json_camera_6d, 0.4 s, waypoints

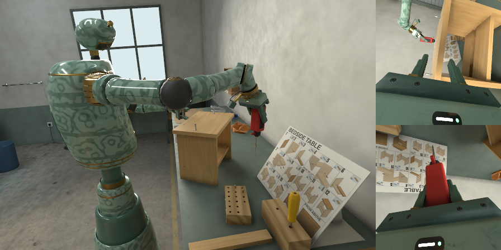R 290 -27 857, 45 74 51, -53 -23 81, 42. L -1 -65 1244, 50 30 -81, 6 93 38, 50. Base. Camera 1443, -7 -94 -32
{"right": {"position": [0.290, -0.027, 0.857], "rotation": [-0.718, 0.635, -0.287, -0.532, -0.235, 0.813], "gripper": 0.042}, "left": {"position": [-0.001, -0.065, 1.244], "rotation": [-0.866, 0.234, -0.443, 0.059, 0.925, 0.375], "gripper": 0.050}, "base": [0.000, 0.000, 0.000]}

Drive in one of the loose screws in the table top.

{"right": {"position": [0.252, -0.136, 0.968], "rotation": [-0.525, 0.693, -0.494, -0.762, -0.124, 0.635], "gripper": 0.031}, "left": {"position": [-0.003, -0.050, 1.230], "rotation": [-0.855, 0.204, -0.477, 0.051, 0.948, 0.313], "gripper": 0.050}, "base": [0.000, 0.000, 0.000]}
